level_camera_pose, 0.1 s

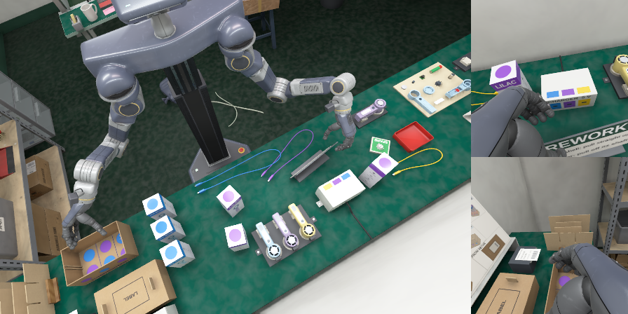R -597 809 113, 26 71 -66, -93 0 -36, 93, tips 15 -7 124, 21 101 125, 3 100 125, -13 101 122, -27 98 106. L 285 921 484, -38 91 -16, -68 -16 71, 48, tips 15 -14 124, 21 -77 126, 4 -78 125, -12 -80 122, -27 -79 110. Base. Camera 1111, -11 90 43, 99 12 0
R351702278526571434407500464093t500500500i500500500m500500500r500500500l500500500 L571730371462591484432484571048t500500500i500500500m500500500r500500500l500500500 B500500500

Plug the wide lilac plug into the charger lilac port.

Rl500503499 L566737367453587489438476574044t500498500i500501500m500502500r500504500l499499499
